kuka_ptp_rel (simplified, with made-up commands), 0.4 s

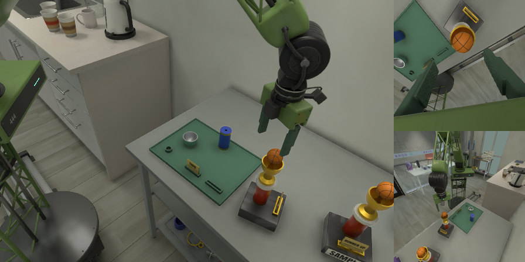R joints 17 45 91 0 44 143, 899 -256 308, 0 0 -100, 35 -94 0, 80. Torso joints 816. Base. Camera 643 -708 766, 10 73 -67, 99 -10 4

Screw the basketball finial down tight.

PTP_REL {A1 -0.04, A2 -5.23, A3 8.05, A4 -0.13, A5 -2.86, A6 0.14}
GRIP(102.8)
